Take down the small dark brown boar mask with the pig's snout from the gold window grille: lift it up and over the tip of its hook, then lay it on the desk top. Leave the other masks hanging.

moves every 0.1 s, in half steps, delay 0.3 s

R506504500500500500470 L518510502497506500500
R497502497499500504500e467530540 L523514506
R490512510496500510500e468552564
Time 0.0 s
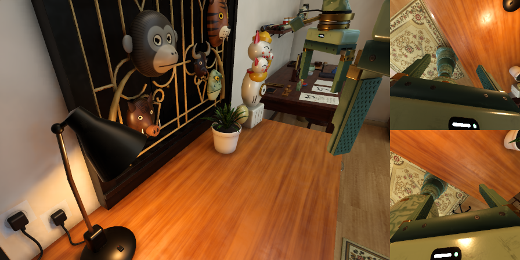C529 R578543383501600501481499598110e647467407 L538531276498600503472496596110e596494219

R475528524490502518500e470590596
R458544537485504528500e477616606
R437560547485508536500e480618592
R417566549488514545500e476608570
R402566545493520548500e464594557
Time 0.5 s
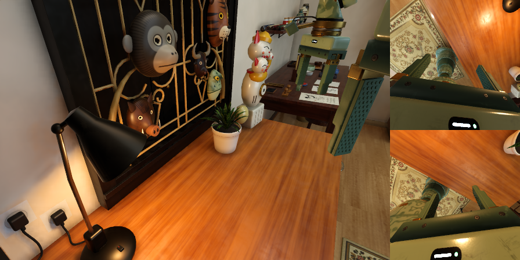C529 R573549389489599494482503598080e647480420 L539531277498600503473497596110e596494219

R392564540498524549500e448578544
R386560537502528551500e431568535
R385556533505530551500e416580534
R385552525508532548500e405602534
R385550519510532548500e395620523
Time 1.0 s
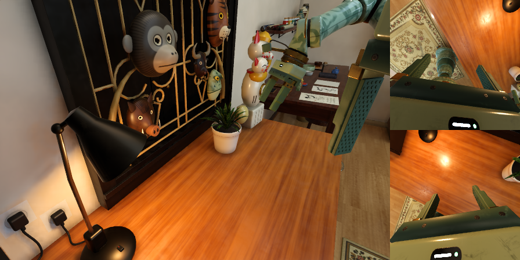C529 R546566401450586494498506600080e642498431 L539531276498600503473497596110e596494219

R385544516513532548500e392628509
R385540513515532550500
R385538511516532548500
R387538509517530547500
R388536508519530548500
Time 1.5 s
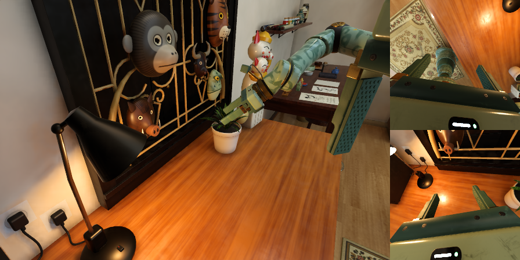C529 R515578408420557518524502597080e619525435 L539531277498600502473497596110e596494219

R392534506519530548500e404632418
R404530504519526543500
R418522498518522539500
R442518497515516530500
R466512497509510521500
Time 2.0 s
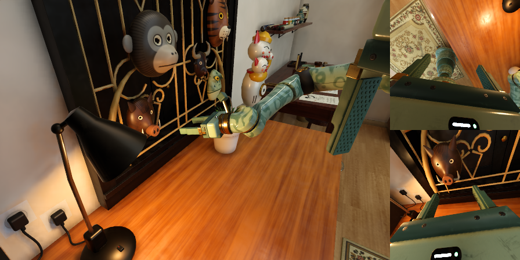C529 R485587411413518546547503588080e596557420 L538531277498600503473497596110e596494219

R486506500505506511500
R499502499
hold
hold
hold
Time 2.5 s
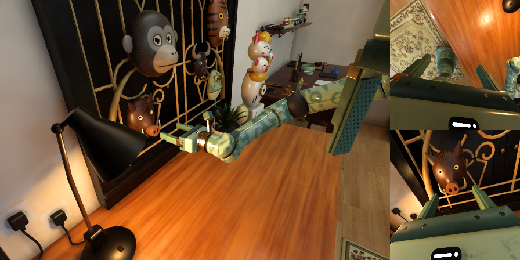C529 R475590411416500554554504584080e588567407 L539531276498600503473497596110e596494219

hold
hold
R509498497
hold
R509498497
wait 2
R490504501500500503475
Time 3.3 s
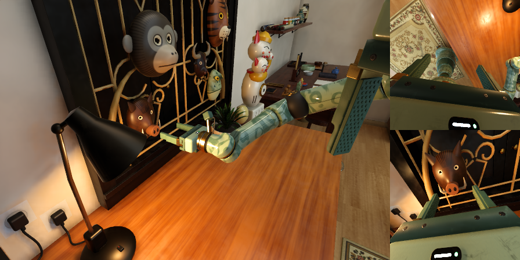C529 R475590411416500554554504584080e588567407 L539531277498600503473497596110e596494219

R473508504
R459508501499498501500 L520512503
R455506493497496503500
R456502492497494503500
R463498488497492503500
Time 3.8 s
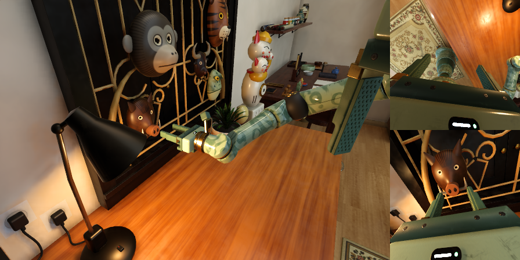C529 R471591413416499554554505584055e586567404 L539531277498600503473497596110e596494219

R473494481
R490488493499496501500
R498480469496492504500
R504478455
R508482445496488504500
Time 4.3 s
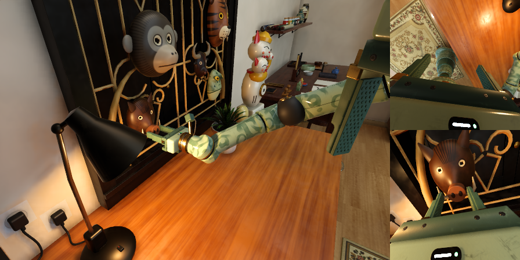C529 R458594417416499554554505584055e576566391 L539531277498600503473497596110e596494219

hold
hold
R511482451496490504460
R511482451496490504460
R511482451496490504460
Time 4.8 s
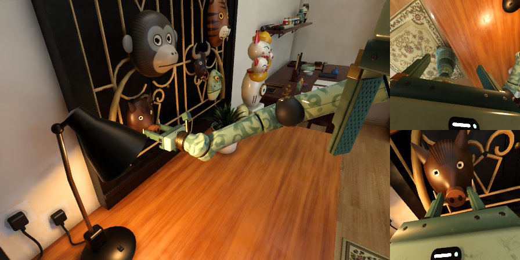C529 R457594419416499555554505584055e575565391 L539531276498600503473497596110e596494219

R511482451496490504490
R511482451496490504490
R511482451496490504490
hold
hold
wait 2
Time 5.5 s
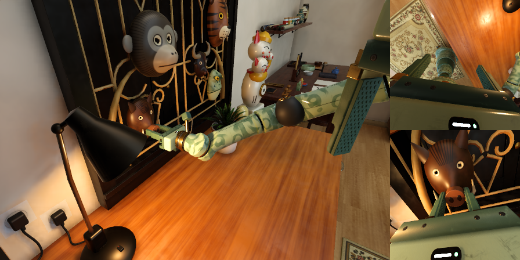C529 R457594419416499555554505584042e575565391 L539531276498600503473497596110e596494219

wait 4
R508482445
hold
R508480445
hold
hold
hold
R503470408491480505500
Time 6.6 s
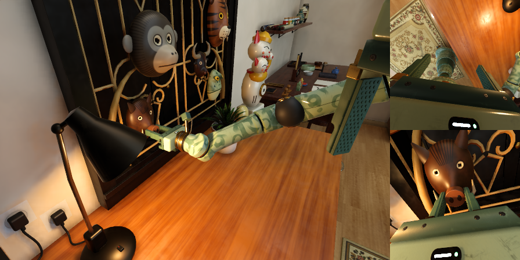C529 R457594418416499555554505584042e575565390 L539531277498600503473497596110e596494219

R505452412
R519456476499496501500
R524462499
R523470475
R524474450496492504500
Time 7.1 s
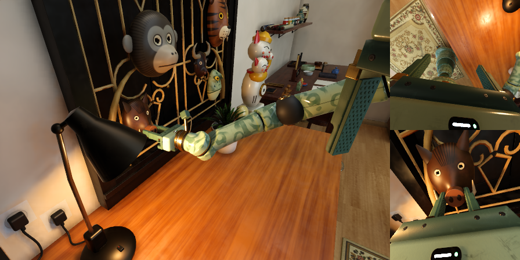C529 R457590416415501553553506585042e577564394 L538531276498600503473497596110e596494219

R541484444497494503500
R559492443499496501500 L521512502
R579504441494498494500
R590514432488498487500
R595528434479500476500
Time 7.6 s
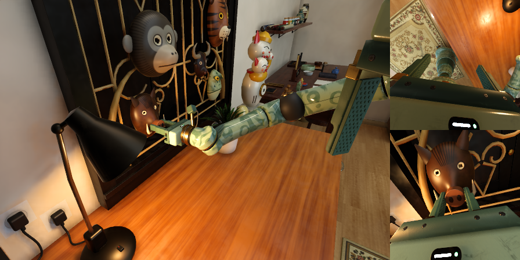C529 R465588415417502555555504583041e583566402 L539531276498600503473497596110e596494219

R593544444474502464500
R590556452471504458500
R589560454468504456500e514494514
R589560454467504454500e508490514
R590558455466504453500
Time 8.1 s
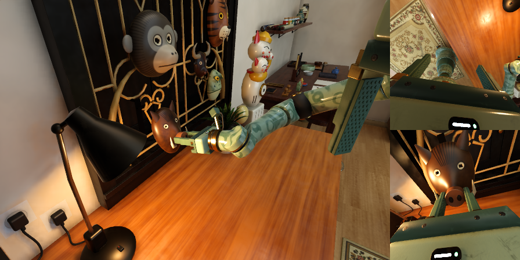C529 R489597401421532552556506583041e595569411 L539531277498600503473497596110e596494219

R591558454467504451500
R591554451468504453500
R593556449468504453500
R593554449466504453500e504490510
R594554451466504453500e503488509
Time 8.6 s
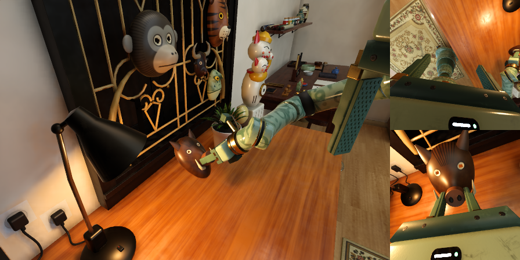C529 R511611391445574537561505579041e599569415 L539531277498600503473497596110e596494219

R593554452468504453500
R590564452470504454500
R584572455470504457500
R569578462475502466500
R550576471483502477500
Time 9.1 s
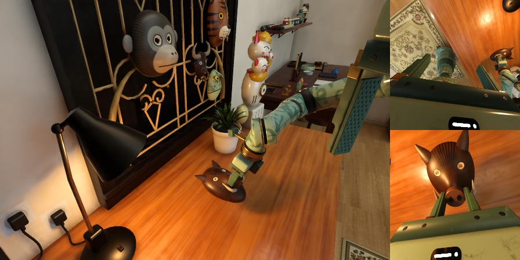C529 R534626379482597513564502577041e601568417 L539531277498600502473497596110e596494219

R529564484492502489500
R514548492497500494500
R507526496
hold
hold
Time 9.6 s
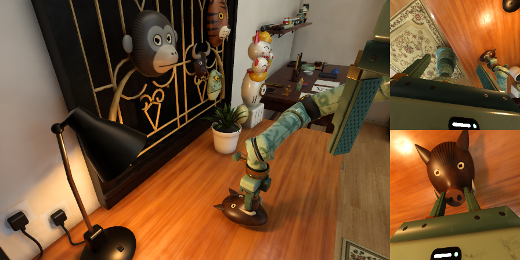C529 R544644374501600499565500576041e604574414 L539531277498600503473497596110e596494219

hold
hold
hold
R501500499
hold
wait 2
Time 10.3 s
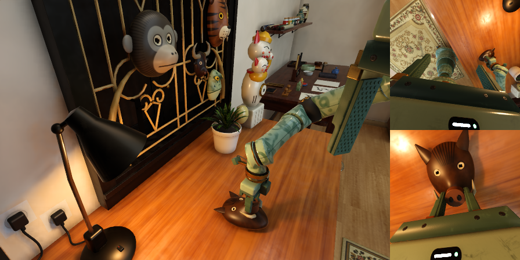C529 R544645374501600500565500576041e604575414 L539531277498600502473497596110e596494219

R503500497
R503506497
R503508497
R504510499
R504510499
R503510497
R506496497500500500500
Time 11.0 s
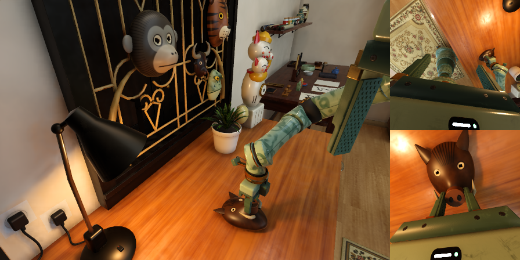C529 R544647374501600500565500576041e604575413 L539531277498600502473497596110e596494219

hold
hold
R503498497
hold
hold
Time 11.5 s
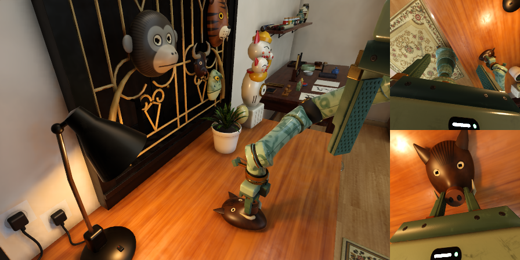C529 R544647374500600499565500576041e605575413 L539531277498600502473497596110e596494219

R503500497500500500515
hold
hold
hold
R503492497
R503476497
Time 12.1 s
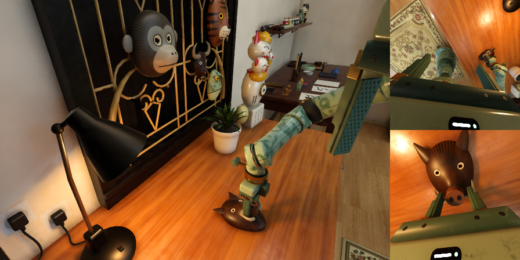C529 R544647374500600499565500576056e605575413 L539531277498600502473497596110e596494219

R503456497503500500513
R499432499504500504500
R496418501505500509540
R493416504510500513540
R493428504510500513500
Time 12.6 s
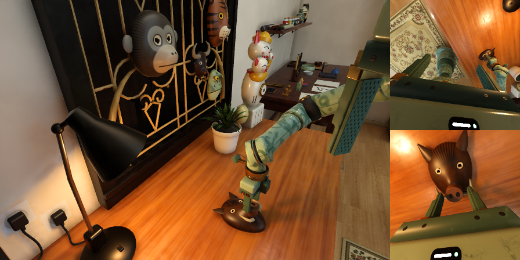C529 R544641374500600500565500576069e604571416 L539531277498600502473497596110e596494219

R493448501508500511500
R496470499506500506500
R500486497
hold
hold
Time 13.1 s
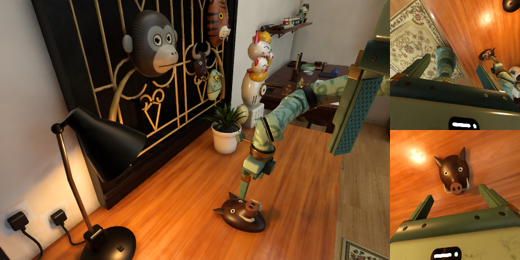C529 R542623376489599506565503576109e602564420 L539531277498600502473497596110e596494219

hold
hold
hold
hold
hold
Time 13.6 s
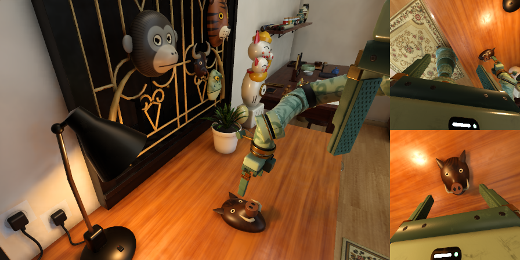C529 R541622376489599507565502576109e602563420 L539531277498600502473497596110e596494219

hold
hold
hold
hold
hold
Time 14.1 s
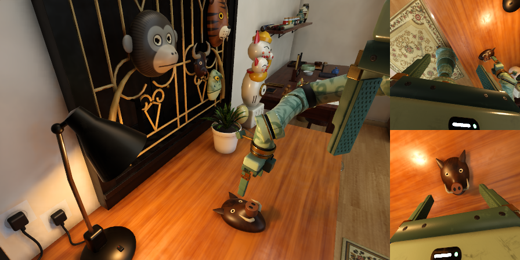C529 R541622376489599507565502576109e602563420 L539531277498600502473497596110e596494219

done
